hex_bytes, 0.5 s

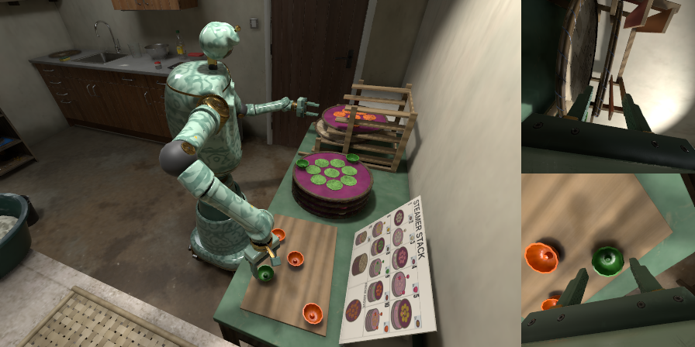R -15 770 460, 4 100 -5, -75 0 -67, 70. L 315 646 1409, 88 0 -48, 0 -100 -1, 50. Base. Camera 837, -2 62 78, 100 4 0

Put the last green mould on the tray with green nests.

7FC80D92A8008008005D98057E1A498008008008CA800800800
